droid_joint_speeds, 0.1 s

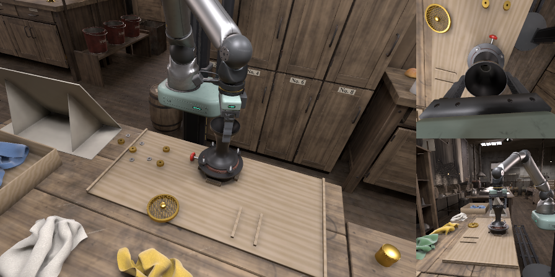R joints -8 30 42 97 -23 62 -55, 441 325 190, 0 -1 -100, -93 -38 0, 88. Torso joints 539. Camera 1011 461 610, -74 -24 -62, -36 93 6

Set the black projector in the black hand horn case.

[0.00, 0.02, 0.03, 0.01, -0.02, -0.01, -0.10, 0.29, 0.000]
